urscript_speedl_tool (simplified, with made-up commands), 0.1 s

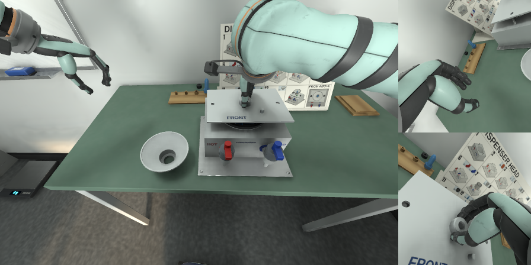R 112 234 321, 2 100 4, 35 -4 93, 24, tips 12 19 105, 20 56 106, 5 57 106. L -254 168 311, 0 100 0, -55 0 -83, 28, tips 12 -19 105, 20 -59 105, 6 -60 106. Base. Camera 389, -4 75 66, 100 5 0

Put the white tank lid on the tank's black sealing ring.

right: speedl(in_tool([0.003, 0.001, 0.019, 0.00, 0.00, 0.00]), a=5)
right: rq_move(225)
right: set_thumb([0.000, 0.000, 0.000])
right: set_index([0.000, 0.000, 0.000])
right: set_middle([0.000, 0.000, 0.000])
left: speedl(in_tool([0.000, 0.000, 0.000, 0.00, 0.00, 0.00]), a=5)
left: rq_move(166)
left: set_thumb([0.000, 0.000, 0.000])
left: set_index([0.000, 0.000, 0.000])
left: set_middle([0.000, 0.000, 0.000])
set_base([0.000, 0.000, 0.00])
